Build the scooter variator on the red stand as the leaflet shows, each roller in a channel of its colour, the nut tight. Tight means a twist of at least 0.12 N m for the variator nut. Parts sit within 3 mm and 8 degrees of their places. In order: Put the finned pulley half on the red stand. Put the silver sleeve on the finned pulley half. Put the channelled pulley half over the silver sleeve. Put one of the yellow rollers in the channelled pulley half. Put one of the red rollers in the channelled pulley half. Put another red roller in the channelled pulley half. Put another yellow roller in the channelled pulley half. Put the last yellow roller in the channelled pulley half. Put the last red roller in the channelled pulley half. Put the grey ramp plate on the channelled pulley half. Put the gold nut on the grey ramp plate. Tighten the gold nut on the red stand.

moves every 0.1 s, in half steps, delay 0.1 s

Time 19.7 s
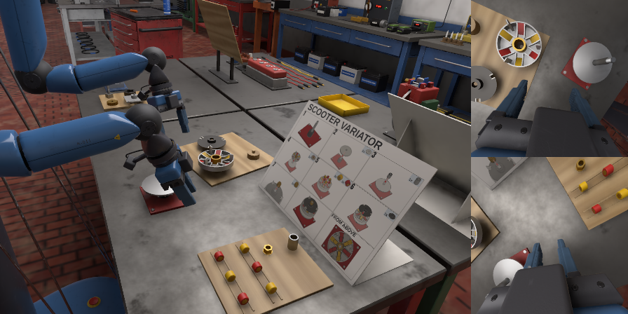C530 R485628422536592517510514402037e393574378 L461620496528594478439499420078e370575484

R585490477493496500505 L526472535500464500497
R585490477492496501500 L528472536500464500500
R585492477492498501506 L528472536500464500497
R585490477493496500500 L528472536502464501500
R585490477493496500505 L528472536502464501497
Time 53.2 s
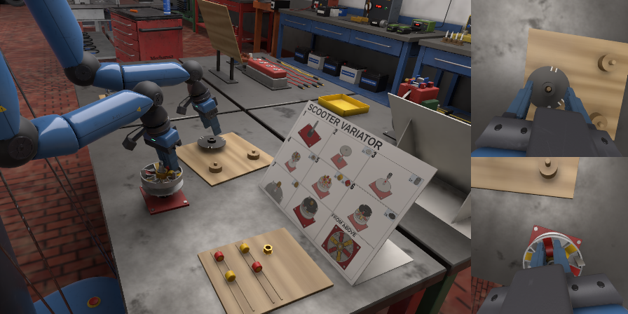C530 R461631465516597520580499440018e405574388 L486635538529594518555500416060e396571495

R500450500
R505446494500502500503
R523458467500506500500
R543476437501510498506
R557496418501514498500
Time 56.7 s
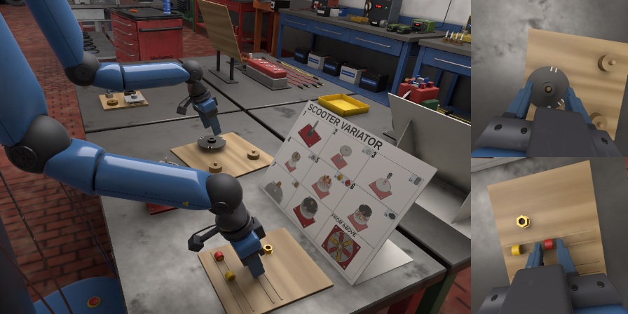C530 R518649389532594515541500409028e423572381 L486635538529594518555500416060e396571495

R500500500500502500482
hold
R498500499
hold
R500500500
R500500500
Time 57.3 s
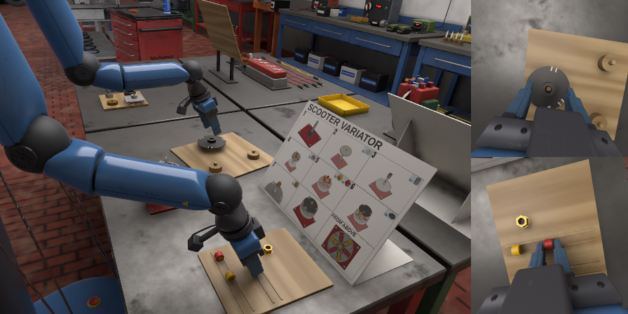C530 R518649389532594515540500409015e423572381 L486635538529594518555500416060e396571495

hold
R500500500500500500496
R500500500500500500505
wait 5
R499478502498498499500
R494456505498494499500
R482448517496484502500
R471446528495472504500
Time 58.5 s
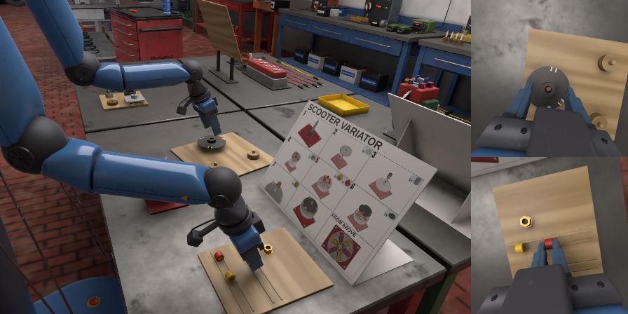C530 R517643390532594515544499410014e419573381 L486635538529594518555500416060e396571495

R466444535492468504500
R464448538492466504500
R463454539492466504500
R463458539492466504500
R459464541492464504500
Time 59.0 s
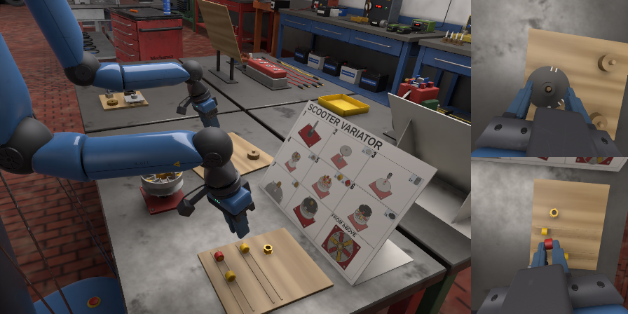C530 R508628400524596516569494428014e413574383 L486635538529594518555500416060e396571495

R457470543492464504500
R453478545492466504500
R451484548492466504500
R450488550492466504500
R448492551492466504500
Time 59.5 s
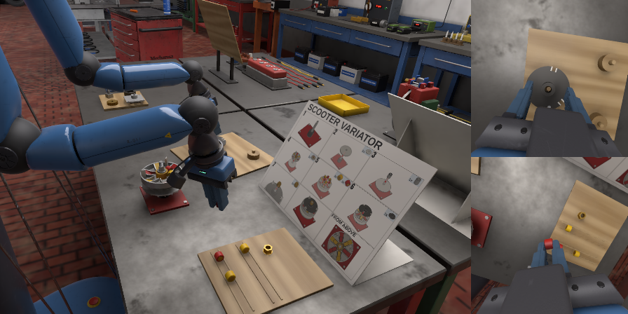C530 R495622413516598514589492456014e408574384 L486635538529594518555500416060e396571495

R448494551492466504500
R450494550492466504500
R450494550492466504500
R448494551494466505500
R448494551494466505500
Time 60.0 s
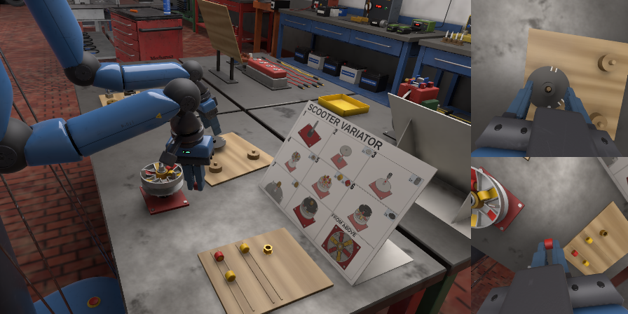C530 R481620427508599510599493488014e406575384 L486635538529594518555500416060e396571495

R450492550493466502500
R450492550493466502500
R450494550492466504500
R450494550492468504500
R451498548492468504500
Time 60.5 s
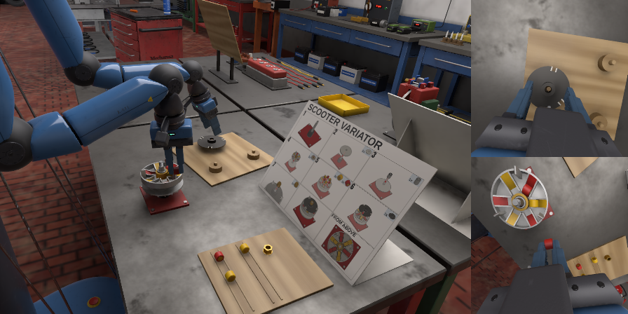C530 R466618441503600504598496521014e406574387 L486635538529594518555500416060e396571495

R460516543495472504500
R469534531496480505500
R484538515498490503500
R496534505500496500500
R500520500
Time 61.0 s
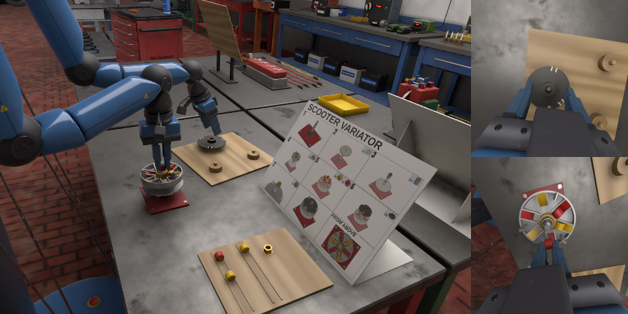C530 R458625449500600499592500539014e407574389 L486635538529594518555499416060e396571495

hold
hold
hold
R502508501500498500500
R503516502
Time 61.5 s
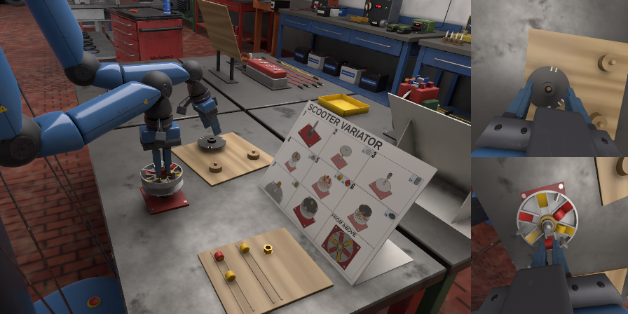C530 R458627449500600500591500540014e406574389 L486635538529594518555499416060e396571495

R503516502500498500500
R502514501
R502514501
R500512500502500501510
R500506500502500501504
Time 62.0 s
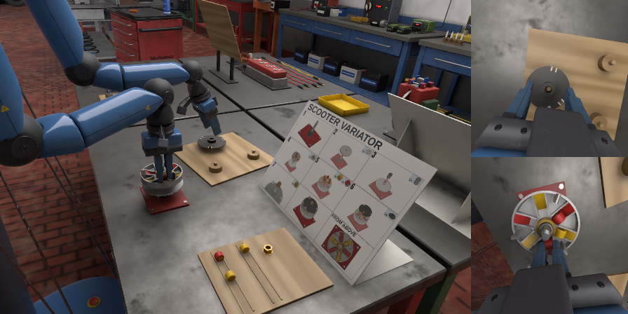C530 R459632450500600500591500541014e407574389 L486635538529594518555500416060e396571495

hold
hold
hold
hold
hold
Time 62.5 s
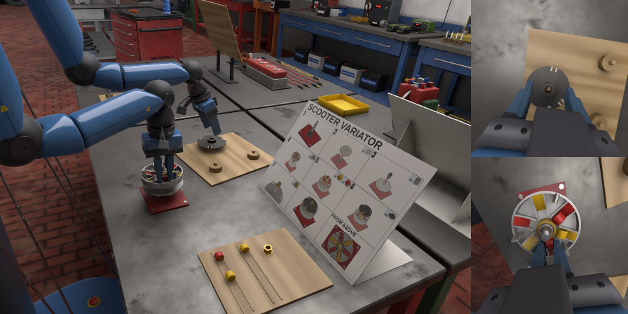C530 R459632450500600500591500541018e407574389 L486635538529594518555500416060e396571495

hold
R499482502
R499464502
R498448499
R502444494500502500503
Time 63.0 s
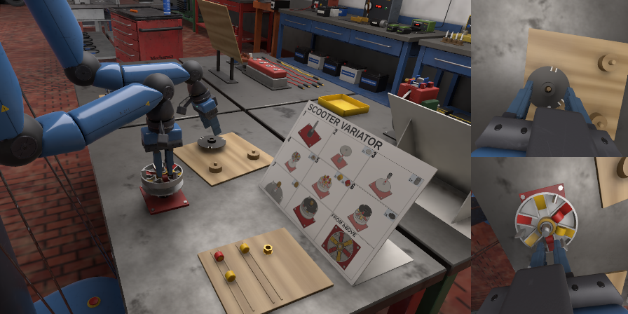C530 R459625450500600500591500541018e407574389 L486635538529594518555500416060e396571495

R518456473504518498500
R533476450507534498505
R540496435508542496500
R543510430511546496504
R546514429511546496500
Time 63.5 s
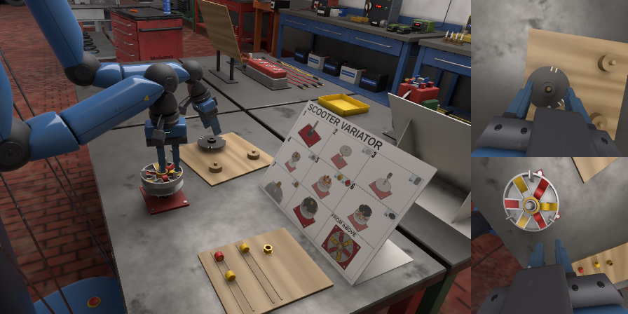C530 R467620436504600507599496511027e403575384 L486635538529594518555499416060e396571495

R546514429509546494503
R545512431509548494500
R548512431511548496503
R546514429511546496500
R546514429509546494503
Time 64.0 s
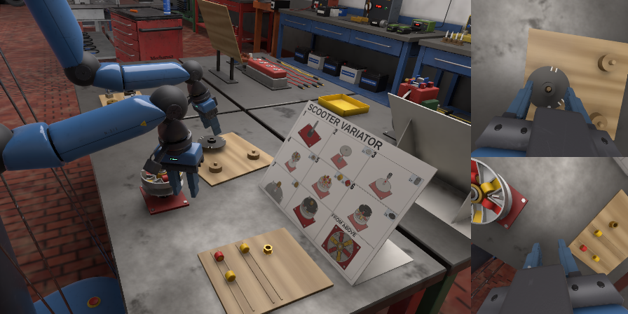C530 R480623417512598514594493466033e399575381 L486635538529594518555499416060e396571495

R546514429509548494500
R546514429509548494503
R547514428508546496500
R547512428509546494503
R547512428509546494500
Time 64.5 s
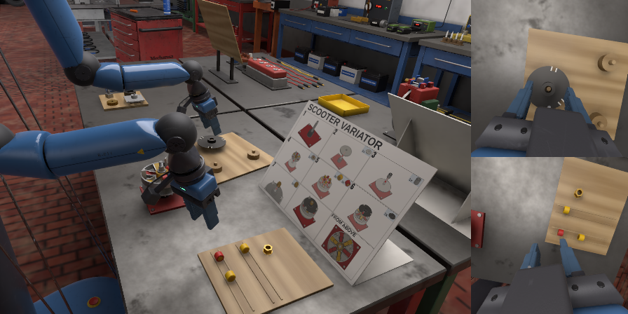C530 R492627399522596516572495431042e399575381 L486635538529594518555499416060e396571495

R546518429510546497500
R542532439508540496500
R536546452506532495500
R522546474504520498500
R510534493500508500503
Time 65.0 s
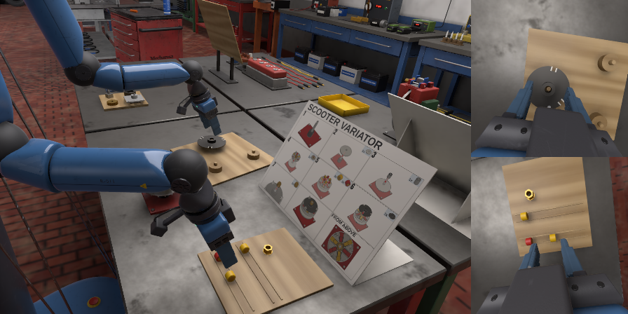C530 R503637382531594515542500409042e406575381 L486635537529594518555500416060e396571495

R503518500
R500506500
hold
hold
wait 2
R503514502500500500491
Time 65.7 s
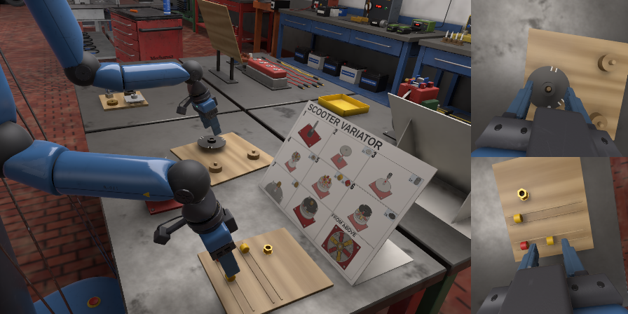C530 R504639382531594514541500409045e406575380 L486635538529594518555500416060e396571495

R508528503500500500486
R509530504
R509526504500500500483
R508522503
R506518502
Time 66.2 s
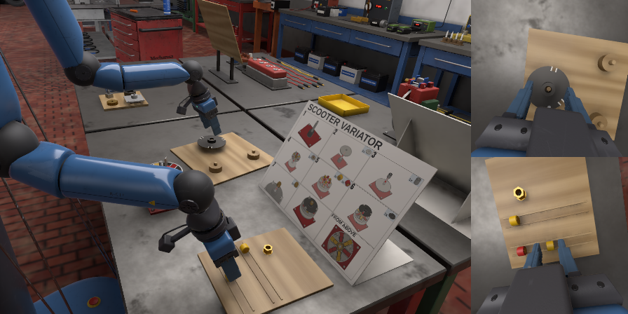C530 R506646383531594514541500409028e410574380 L486635538529594518555500416060e396571495

R503510502
R502502501
R500500500
R500500500500500500482
hold
hold
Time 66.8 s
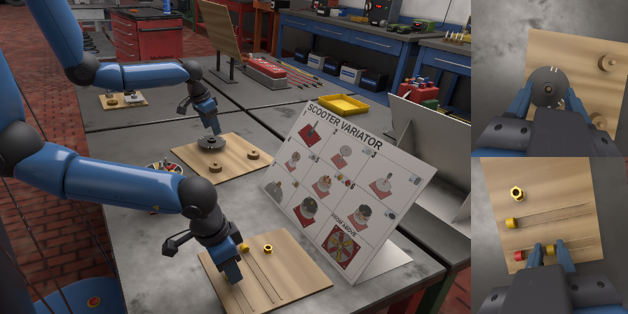C530 R507648383531594514541500409027e411574380 L486635538529594518555500416060e396571495

hold
hold
R498500499
R498500499500500500496
R500500500500500500505
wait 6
R499480502500498500500
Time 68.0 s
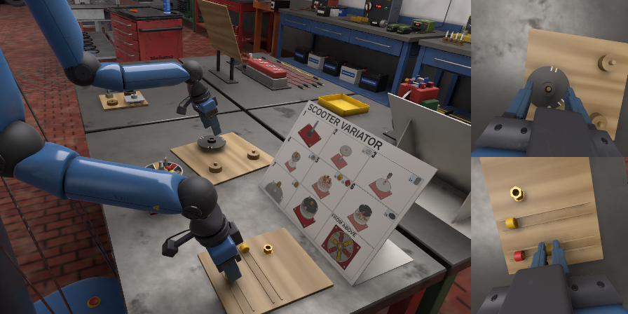C530 R507648383531594514541500409014e411574380 L486635538529594518555500416060e396571495

R495458506500494500500
R485446524500484500500
R471442541500472500500
R466442552497466500500
R466446555497464500500
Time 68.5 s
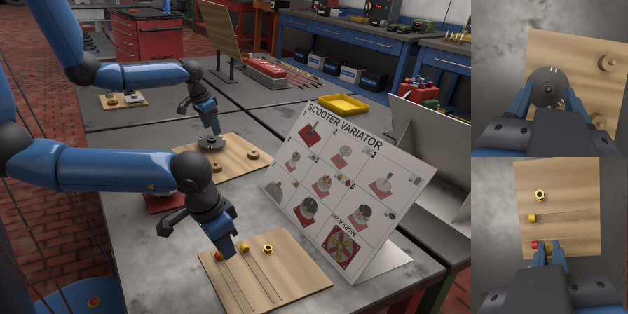C530 R501634391528594518557499418014e405575381 L486635538529594518555500416060e396571495

R465452556499464502500
R461458558500464503500
R460466560499464502500
R460474563499464502500
R456480565499464502500
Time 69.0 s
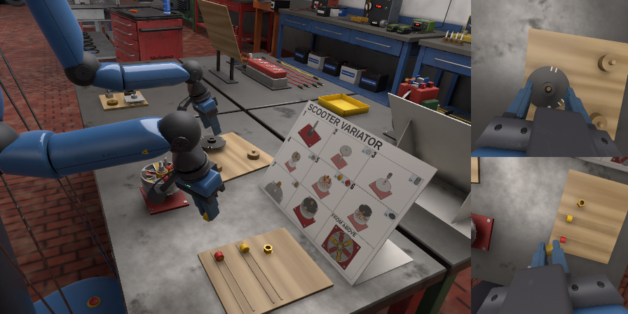C530 R491623408520595524582498442014e400575381 L486635538529594518555500416060e396571495

R454486568499464502500
R454490571500466500500
R455494569500466500500
R454494568499464502500
R452494569499464502500
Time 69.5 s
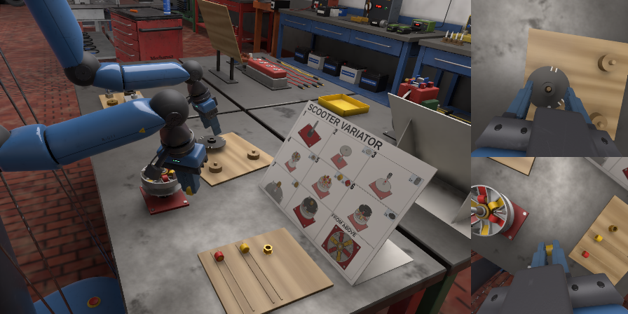C530 R479621425511596527595497470014e398575380 L486635538529594518555500416060e396571495

R452492569499464502500
R452492569499466502500
R455492569499466502500
R454494568499464502500
R454494568499464502500
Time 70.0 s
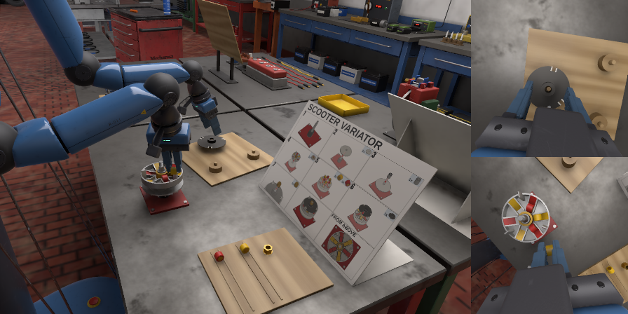C530 R465619446500596527600498507014e402575382 L486635538529594518555500416060e396571495

R454492568500466503500
R454492568500466503500
R456498565499466502500
R463516552499472502500
R474534538500480500500
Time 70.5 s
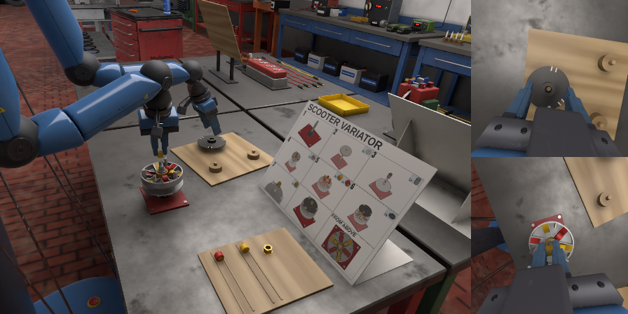C530 R452619463491597524593500538014e407574389 L486635538529594518555500416060e396571495

R487538520500490500500
R496532505
R500520500
hold
hold
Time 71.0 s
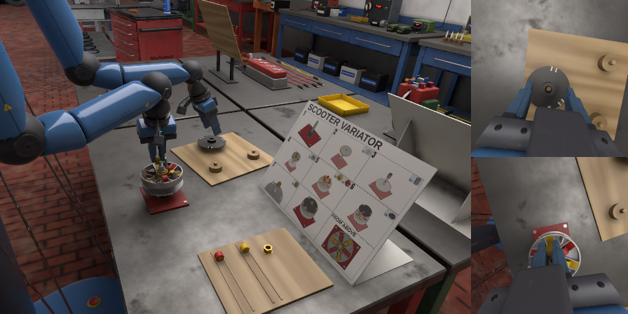C530 R451626466489597523591500542014e407574390 L486635538529594518555500416060e396571495

hold
R500510497500494500500
R500518497500490500500
R501518498
R503516500500498500500
R500514500
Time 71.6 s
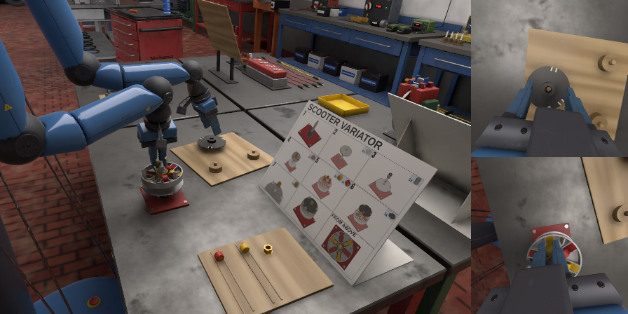C530 R451630466488597523589500546014e408574390 L486635538529594518555500416060e396571495

R500512500500500500510
R498508499500500500504
hold
hold
hold
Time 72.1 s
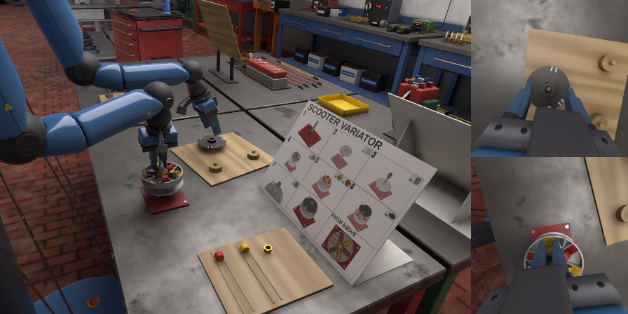C530 R451632466488597523589500546014e408574390 L486635538529594518555500416060e396571495

hold
hold
hold
R500480500
R500460500
R501444498
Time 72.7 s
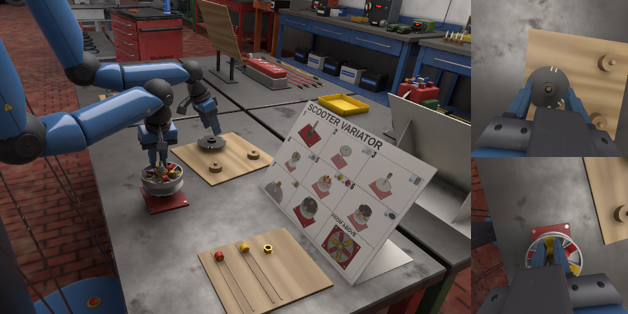C530 R451628466488597523589500546018e407574390 L486635538529594518555500416060e396571495

R508438493500504500503
R529458469503522500500
R552488442503542500506
R564506428503550500500
R566514427503550500504
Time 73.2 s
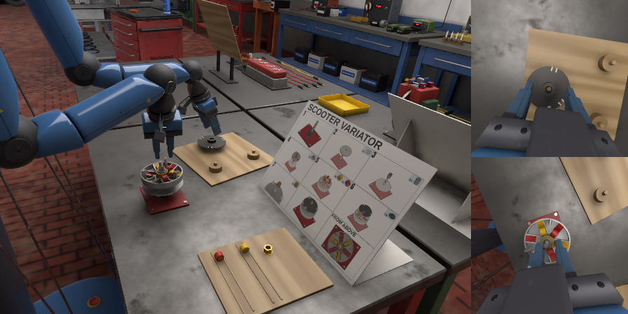C530 R461619455495596527598499521024e405575386 L486635538529594518555499416060e396571495

R566516427503550500500
R567516425502552497503
R568516426502552497500
R567518425501552498504
R567518425501552498500
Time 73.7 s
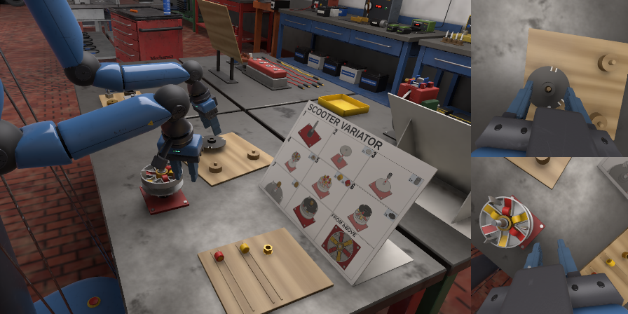C530 R479624434510595529596498472035e402575382 L486635538529594518555499416060e396571495

R567516425504552498503
R568516424504552498500
R568516424501552498504
R566518422501552498500
R565520424502550497500
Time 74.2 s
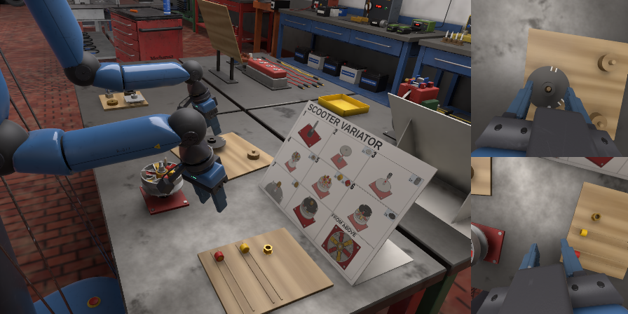C530 R498629413524594524571500430042e406575382 L486635538529594518555499416060e396571495

R561532433501544498500
R550546447501538498500
R533546470501522498500
R516538489500508500503
R504522501498502499500
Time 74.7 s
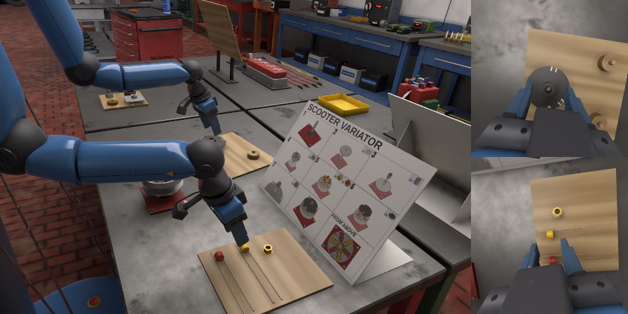C530 R509638401530594518550501413042e412574382 L486635538529594518555500416060e396571495

hold
hold
hold
hold
hold
R504514501500506500491
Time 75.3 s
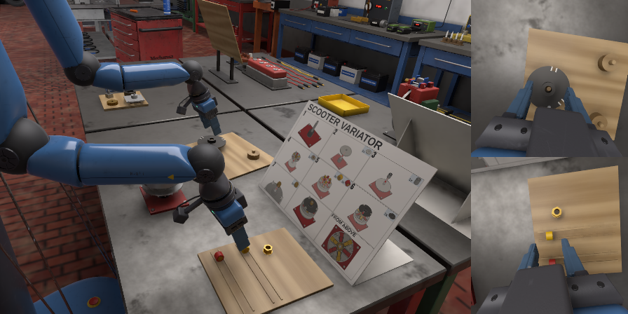C530 R509640402531594517549500413045e412574382 L486635538529594518555500416060e396571495

R508528503500512500486
R509530504500512500500
R509526504500506500483
R508522503
R506516502
